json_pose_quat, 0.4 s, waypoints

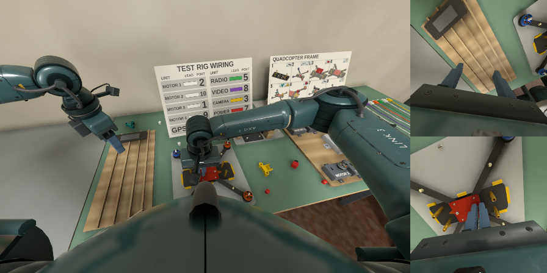R 337 15 33, 0 0 -100, -11 99 0, 5. L 376 286 149, 1 0 -100, -58 -81 0, 68. Base. Head 0 48. Camera 108 0 477, 67 0 -74, 0 -100 0
{"right": {"position": [0.337, 0.015, 0.033], "rotation": [0.001, -0.056, 0.998, 0.000], "gripper": 0.005}, "left": {"position": [0.376, 0.286, 0.149], "rotation": [0.001, -0.952, 0.306, -0.004], "gripper": 0.068}, "base": [0.000, 0.000, 0.000], "head": [0.001, 0.837]}

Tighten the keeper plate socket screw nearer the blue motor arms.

{"right": {"position": [0.337, 0.015, 0.034], "rotation": [0.001, -0.137, 0.991, 0.000], "gripper": 0.000}}
